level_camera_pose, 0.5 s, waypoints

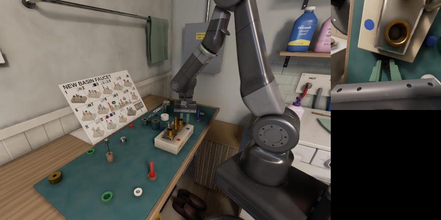R 101 406 708, 0 100 0, -99 0 15, 18. Base. Camera 441, 0 42 91, 100 0 0
R525601427500600500401500515018 B500500500

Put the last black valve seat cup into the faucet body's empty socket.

R524576425500600500400500494012
